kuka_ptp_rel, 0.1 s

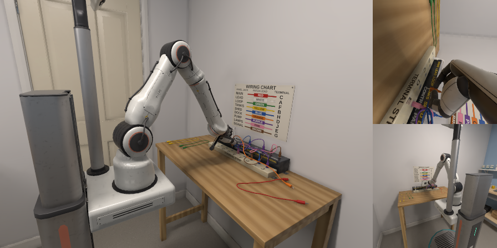R joints -7 26 121 -29 -42 -34, 725 152 80, 82 -14 -55, 17 98 1, 0, tips 24 52 154, 26 79 157, 9 64 89, -14 61 80, -31 59 72. Torso joints 556. Base. Camera -81 -642 472, 48 84 -24, 87 -50 1

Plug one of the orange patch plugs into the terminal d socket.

PTP_REL {A1 -0.05, A2 0.01, A3 0.04, A4 0.18, A5 0.06, A6 -0.28}
SET_index({index_x -0.4, index_y 1.3, index_z 0.9})
